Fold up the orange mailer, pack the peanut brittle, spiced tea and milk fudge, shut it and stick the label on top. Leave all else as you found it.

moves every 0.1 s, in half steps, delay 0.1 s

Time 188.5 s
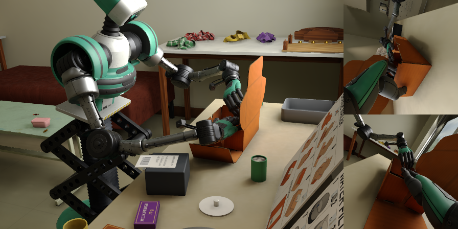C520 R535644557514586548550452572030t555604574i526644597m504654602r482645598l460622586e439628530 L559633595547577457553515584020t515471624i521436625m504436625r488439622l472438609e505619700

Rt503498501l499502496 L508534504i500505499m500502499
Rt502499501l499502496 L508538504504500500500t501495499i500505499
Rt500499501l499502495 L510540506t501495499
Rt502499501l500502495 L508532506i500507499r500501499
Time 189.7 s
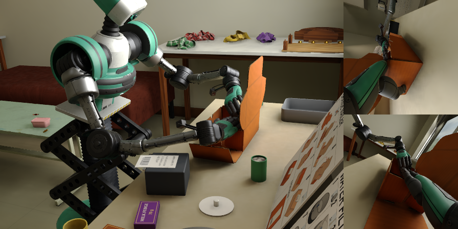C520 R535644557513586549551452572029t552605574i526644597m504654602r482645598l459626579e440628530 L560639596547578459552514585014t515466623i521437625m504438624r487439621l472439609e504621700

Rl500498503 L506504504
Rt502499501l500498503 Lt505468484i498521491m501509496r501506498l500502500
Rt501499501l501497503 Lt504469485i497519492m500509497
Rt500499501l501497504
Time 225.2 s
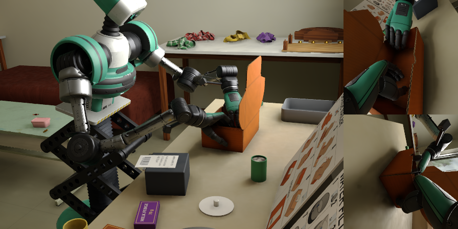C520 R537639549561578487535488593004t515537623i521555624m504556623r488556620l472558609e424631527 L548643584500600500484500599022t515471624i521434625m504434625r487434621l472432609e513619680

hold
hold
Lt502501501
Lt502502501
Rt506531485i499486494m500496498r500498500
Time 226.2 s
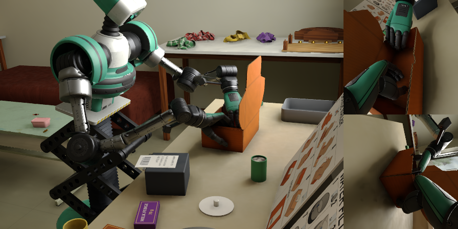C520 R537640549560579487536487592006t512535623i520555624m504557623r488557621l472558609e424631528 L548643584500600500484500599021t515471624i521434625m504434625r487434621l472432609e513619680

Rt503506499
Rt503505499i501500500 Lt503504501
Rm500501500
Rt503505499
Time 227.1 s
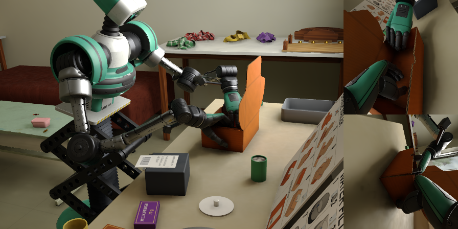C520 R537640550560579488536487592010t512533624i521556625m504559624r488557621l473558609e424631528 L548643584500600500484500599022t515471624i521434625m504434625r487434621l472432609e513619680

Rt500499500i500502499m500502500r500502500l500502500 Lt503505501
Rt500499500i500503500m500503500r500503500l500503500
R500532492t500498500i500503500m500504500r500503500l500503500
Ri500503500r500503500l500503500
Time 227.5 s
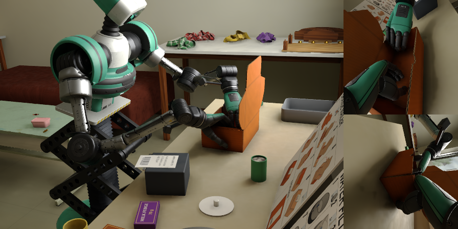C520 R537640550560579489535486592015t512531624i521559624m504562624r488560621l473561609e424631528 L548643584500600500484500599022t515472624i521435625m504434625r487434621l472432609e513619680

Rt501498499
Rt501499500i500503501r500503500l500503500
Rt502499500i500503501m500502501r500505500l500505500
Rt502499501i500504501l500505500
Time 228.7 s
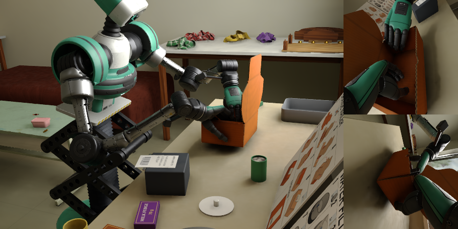C520 R537631549562578489534486593025t515526624i521566625m504566625r488566621l472568609e426630526 L548636584500600500484500599027t518476626i521434625m504434625r487434621l472432609e515617680

R496430496502502504500 L502432504500502500500t497496499
R490448490506506510500t500503500 L504434510
R481466485511510516500t500504500m500499500 L507444522498504500500
R475476483515514520500 L509454534496508500500
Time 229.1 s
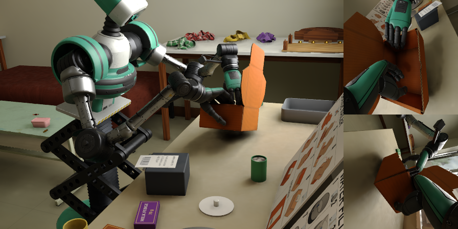C520 R536617548558581490537486592026t515525625i521566625m504566625r488567622l473569609e432625523 L549621586500600500485500599023t515472625i521434625m504434625r487434621l472432609e519612678

R471480481517516523500t501506499r500499500 L514464550496510500500
R469482477519516527500l500499500 L518472563494512500500
R469482475519516527500t501506499m500498500r499498500 L520478571492514500500
R469482475519516527500 L522482575492516502500
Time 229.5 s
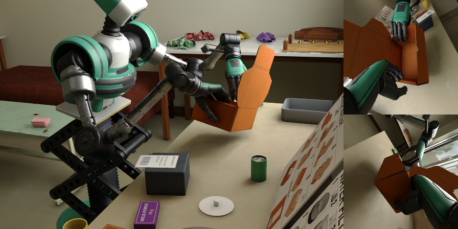C520 R529613543542591494550482585025t515526625i521566625m504566626r488567622l473569609e433622520 L552613596500600495492505600022t515472624i521434625m504434625r487434621l472432609e519609684

R469482475517516527500t500506498 L524482575492516502500
R469480475517518527500 L524482573492516500500
R469482477517518527500t500507498m500499499 L520482567494514500500
R471484477517516525500i499499500r501499499 L516484560496512500500
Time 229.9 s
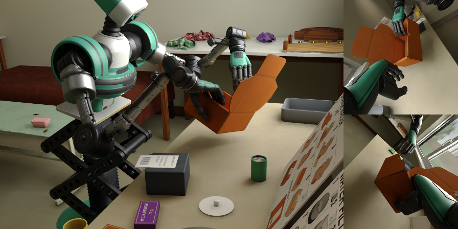C520 R522609538523597502563484576024t515527624i521566625m504565626r487566622l473568609e434619517 L557609612500599489504511599022t515472624i521434625m504434625r487434621l472432609e517608694

R477488481515512520500 L513488546496510500500
R484490487510508514500 L509494530
Rt500506499 L504498514500504502500
R496498498m499499499 L502500506
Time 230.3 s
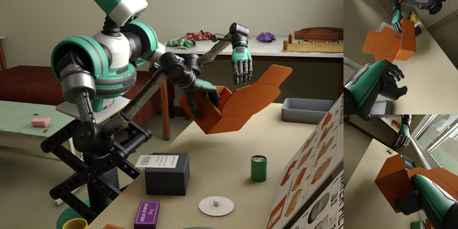C520 R517607535510599510571486569023t515528624i520566625m504565625r488566621l473568609e434616515 L559607620499599487509514599022t515472624i521434625m504434625r487434621l472432609e516607699

R500500500500500500500i501498500 L500500500500500500500
R500500500
Rm500499500
hold
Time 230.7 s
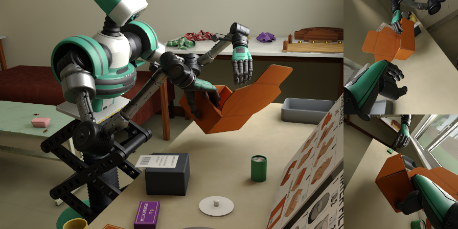C520 R517607535510599510571486569022t515529624i521565626m503565625r488566621l473568609e434616515 L559607620499599487510514599022t515472624i521434625m504434625r487434621l472432609e516607699

Rm501499500r500500501
R498500502 L498500500
R496500502t500504499 L498500502
L498500502
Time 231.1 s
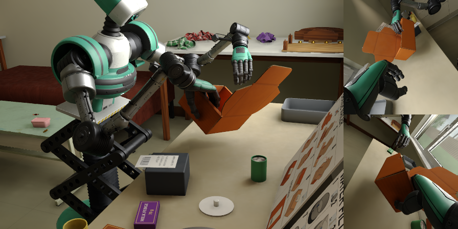C520 R517607535510599510571486569021t515529624i521565626m504565625r488566622l473568609e434616515 L559607620499599487510513599022t515472624i521434625m504434625r487434621l472432609e516607699

hold
hold
R506506504500498494500t500504500i499499499
R512516510500494486500
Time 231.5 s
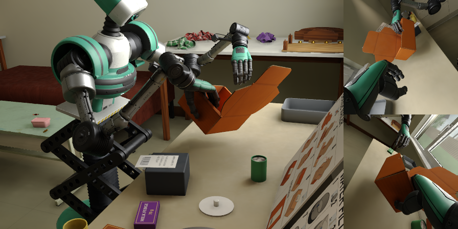C520 R517607536511599510570485569022t515528624i521565626m504565625r488566622l473568609e434617515 L559607621499599487510513599022t515472624i521434625m504434625r487434621l472432609e515607699

R521526517497490476500i500500499e489530524
R527534521497488470500m500500501
R529538523497486468500
R529540523497486466500t500503499i500499500r500500499
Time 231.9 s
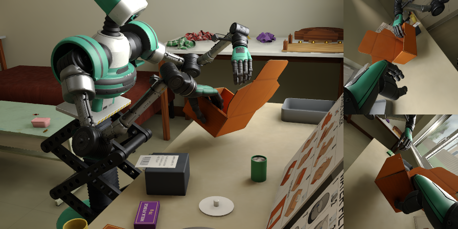C520 R523614540529595509560474575022t515529625i521566625m504566626r488566622l473568609e431623520 L559607621499599487510513599022t515472624i521434625m504434625r487434621l472432609e515607699

R531540523497486466500
R531540523495486466500m500499499
R531540525495484466500
R531540523497484466500
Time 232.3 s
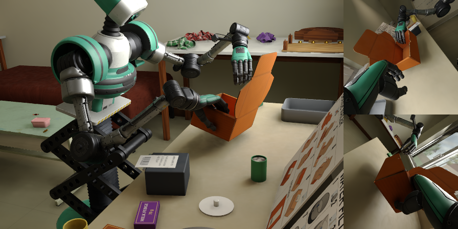C520 R530622545550586511544464582023t515528625i521566625m504566626r488566621l473568609e427630527 L559607621499599487510513599022t515472624i521434625m504434625r487434621l472432609e515607699

R529538521497486468500i500499500
R525536519497488472500
R519538515499492480500t500504498
R510540510500494488500
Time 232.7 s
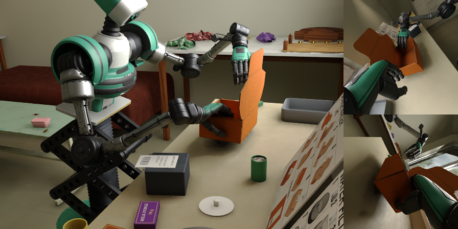C520 R536628549564576514530459586023t515528625i521566625m504566625r488567621l473568609e426633532 L559607621499599487510513599022t515472624i521434625m504434625r487434621l472432609e515607699

R504538504m500499499
R500534500500500498500r500499500
R500526500t501503499r499500500
R498518500t501506499i500497500m500498500
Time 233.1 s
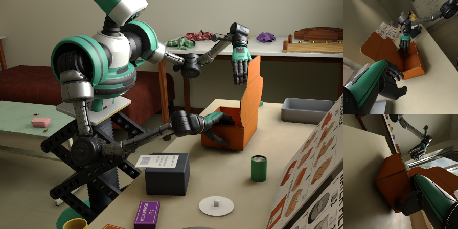C520 R537637549566573515527458586023t515528624i521566625m504566625r487566621l473568609e424636536 L559607621499599487510513599022t515472624i521434625m504434625r487434621l472432609e515607699

R500508500494498502500t501511498i500494499m500497499r500499500
R500502502486498506500t501516496i500491498m500495499r501498500l500499500
R500500502478496509500t501513497i500494498
R500500502474494511500t501507498
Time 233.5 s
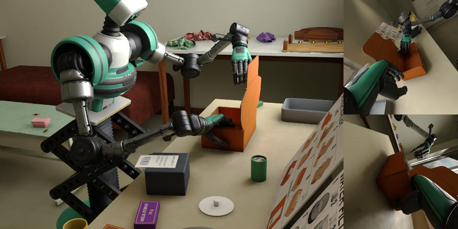C520 R537638549563577509527467590011t515535623i521559624m504562624r488565621l473568609e425634533 L559607621499599487510513599022t515472624i521434625m504434625r487434621l472432609e515607699

R500498502478496509500t501502500i499500500m500499500
R500498502484498507500t500498501i500501501m500500501
Rt500496501i500502501
R500500500496498500500
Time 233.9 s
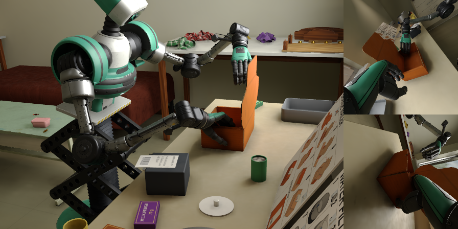C520 R537638549559580501527479594012t515534623i521561625m504562625r488565621l473567609e427632530 L559607621499599487510513599022t515472624i521434625m504434625r487434621l472432609e515607700

hold
R500500498500500500500
Rt500499501
Rt500496501i500503500m500503500r500504500l500503500
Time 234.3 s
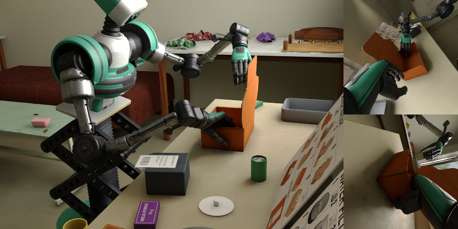C520 R537638549560580501526480594015t515532623i521562625m504562625r488565621l473567609e427632530 L559607621499599487510513599022t515472624i521434625m504434625r487434621l472432609e515607700

Rt500489501i500510501m500511500r500509500l500509500
Rt500485500i500514500m500513500r500512500l500512500
Ri500513500m500512500r500510500l500510500
Ri500509499m500507500
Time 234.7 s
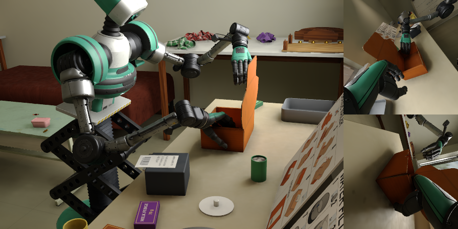C520 R537638549560580501526480594038t515520624i521574625m504573625r488574621l473577609e427632530 L559607621499599487510513599022t515472624i521434625m504434625r487434621l472432609e515607699

Ri500505500
hold
R500496500
R500482500i500499500
